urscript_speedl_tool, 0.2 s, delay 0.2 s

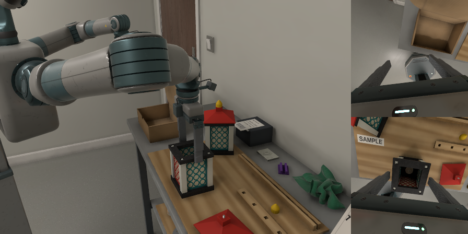R 21 481 834, 0 100 0, 33 0 -95, 128. L -255 395 1375, 0 100 0, 64 0 -77, 128. Base. Camera 633, -2 40 91, 100 5 0

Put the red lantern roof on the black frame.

speedl(in_tool([0.001, 0.105, -0.055, -0.01, 0.00, -0.09]), a=5) # right
rq_move(0) # right
speedl(in_tool([0.000, 0.000, 0.000, 0.00, 0.00, 0.00]), a=5) # left
rq_move(0) # left
set_base([0.000, 0.000, 0.00])
